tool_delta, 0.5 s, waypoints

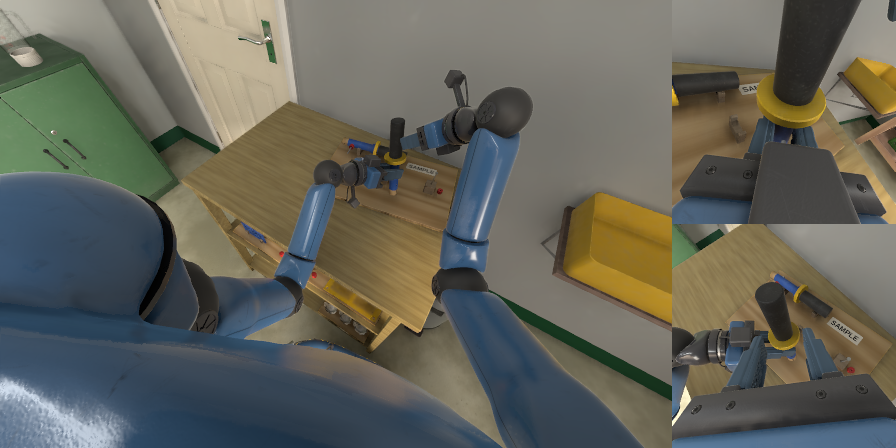R 193 388 505, -33 70 63, 89 0 46, 46. L 174 523 535, 87 31 39, 46 -20 -86, 25. Base. Camera 1438, 0 83 55, 100 0 0

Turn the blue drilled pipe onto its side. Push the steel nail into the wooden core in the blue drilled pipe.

R440567517502508503470 L501481480480509420487 B500500500
